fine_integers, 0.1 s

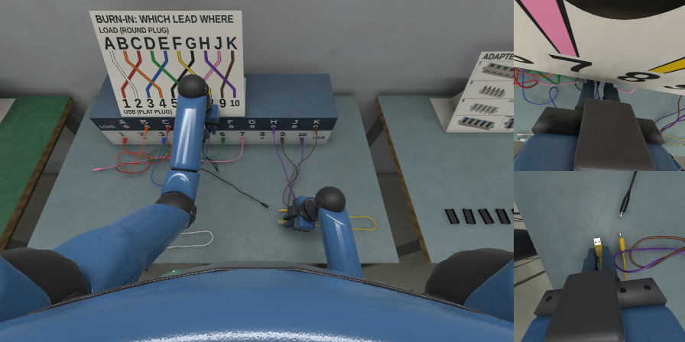R 320 -103 22, 3 37 -93, 100 -9 0, 13. L 617 168 130, 17 0 -99, 1 -100 0, 21. Base. Head 0 62. Camera 95 0 803, 47 0 -88, 0 -100 0
31982,-10344,2242,-21054,-19301,-4014,1319,61708,16756,13002,-31269,-120,-2700,2057,0,0,0,8,10815

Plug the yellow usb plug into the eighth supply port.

33585,-9832,5119,-21633,-18785,-3941,12,58996,16472,14763,-31282,1247,-3113,2058,-2,1,2,-9,10814
